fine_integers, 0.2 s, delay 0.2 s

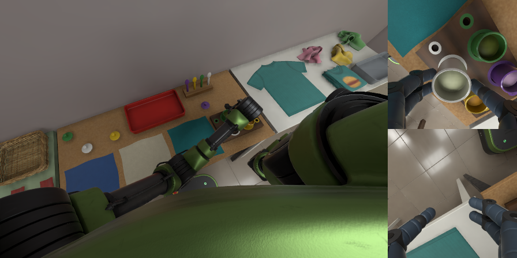R 223 -657 163, 0 0 -100, 32 95 0, 50, tips 0 -34 146, 12 33 147, -12 33 147. L 374 -320 125, 0 1 -100, 82 -57 -1, 47, tips 0 32 145, 12 -31 146, -12 -33 146. Base. Camera 91 -19 795, 40 -10 -91, -25 -97 0
22328,-65682,16318,5011,30984,-60,4977,0,-3417,14563,1152,3279,14671,-1151,3263,14672,37423,-32048,12538,-27787,-14462,-33,4730,0,3244,14466,1151,-3115,14642,-1152,-3277,14633,0,0,0

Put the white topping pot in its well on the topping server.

22334,-65665,16327,5011,30983,-58,4957,0,-3444,14566,1151,3245,14665,-1151,3229,14666,37193,-32914,9807,-27890,-14463,-52,3263,0,1569,14053,1152,-1834,14361,-1152,-1776,14333,6,11,3
